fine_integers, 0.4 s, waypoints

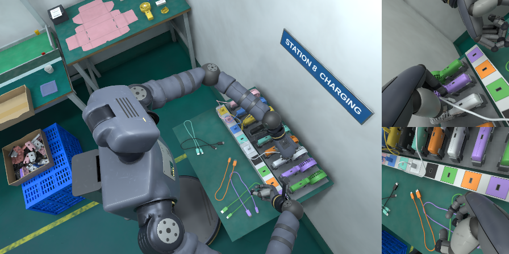R 413 -101 110, -77 46 -44, 61 34 -71, 11, tips 17 28 107, 17 66 108, 6 43 74, -10 40 66, -22 39 60. L 585 -5 144, 14 5 -99, -30 95 0, 0, tips 12 -37 125, 16 -53 126, 7 -45 63, -11 -43 56, -22 -42 50. Base. Camera 234 -307 1224, -1 47 -88, 96 -25 -14
41311,-10079,11029,-13506,-15150,2388,1124,1736,2839,10662,1735,6580,10793,603,4347,7392,-986,3988,6587,-2156,3888,5955,58532,-472,14395,-4490,29592,367,0,1241,-3688,12526,1630,-5303,12605,665,-4536,6264,-1050,-4268,5592,-2208,-4187,5048,0,0,0

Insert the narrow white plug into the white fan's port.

41312,-10080,11047,-13497,-15116,2383,1172,1666,2897,10689,1793,6588,10724,599,4361,7418,-995,4054,6488,-2133,3882,5958,60119,-511,12766,-5095,29488,940,37,1651,-5193,12061,1851,-3939,12115,666,-4506,6317,-1071,-4289,5576,-2134,-4094,5101,-1,0,-8
